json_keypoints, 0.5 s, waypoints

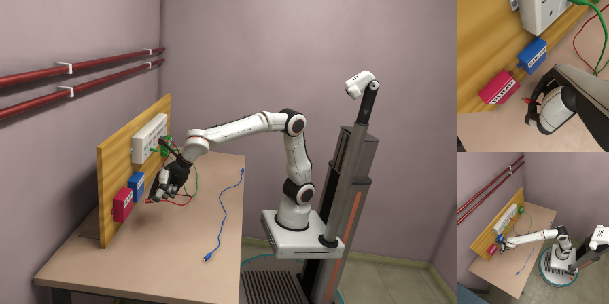R 721 193 121, 41 51 -75, 22 -86 -47, 0, tips 24 52 154, 27 80 156, 9 64 89, -14 61 80, -31 59 72. Base. Camera 655 1225 757, -18 -91 -37, -98 15 12
{"arm": {"points": [671.2, 131.6, 210.9, 718.7, 201.8, 125.4, 723.0, 184.7, 116.1], "thumb": [24.1, 51.7, 153.9], "index": [26.6, 79.6, 156.3], "middle": [9.2, 63.8, 89.2], "ring": [-14.1, 61.1, 79.6], "little": [-31.3, 59.1, 72.3]}, "base": [0.0, 0.0, 0.000]}

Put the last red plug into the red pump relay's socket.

{"arm": {"points": [658.5, 202.7, 206.0, 719.9, 224.9, 104.8, 719.1, 204.8, 101.9], "thumb": [26.1, 60.3, 150.5], "index": [27.9, 70.8, 151.8], "middle": [9.3, 63.9, 89.1], "ring": [-14.3, 61.4, 79.4], "little": [-30.2, 59.0, 72.8]}}
